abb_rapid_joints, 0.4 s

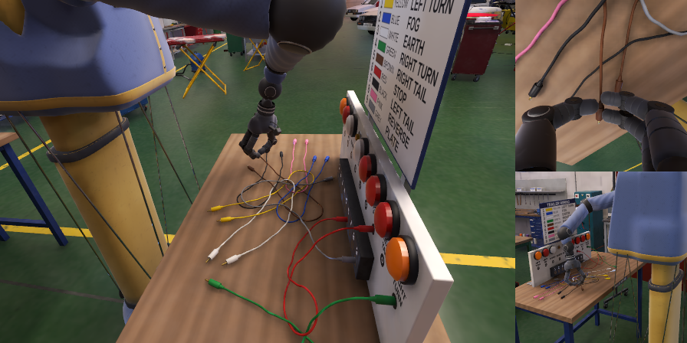R joints 79 12 -111 113 -66 -7 -36, 450 98 48, -24 7 -97, -70 -70 12, 3, tips 0 -15 159, 15 9 159, -15 13 161. Torso joints 894. Base. Camera 624 -799 538, -16 83 -53, 99 16 -6
MoveAbsJ [78.9,12.4,-111.2,113.1,-66.2,-6.5,-36.1], vmax, fine, tool0;
g_MoveTo 3.4;
Set_thumb [0.0,-15.4,159.0];
Set_index [15.2,8.5,159.4];
Set_middle [-15.2,12.5,160.7];
Set_torso [894.4];
Set_base [0.0,0.0,0.0];

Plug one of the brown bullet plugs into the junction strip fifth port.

MoveAbsJ [80.8,19.8,-109.9,117.7,-65.4,-7.1,-29.5], vmax, fine, tool0;
g_MoveTo 0.0;
Set_thumb [0.0,-10.7,156.2];
Set_index [15.2,7.2,158.7];
Set_middle [-15.2,7.2,158.0];
Set_torso [895.4];
Set_base [0.0,-0.2,0.0];
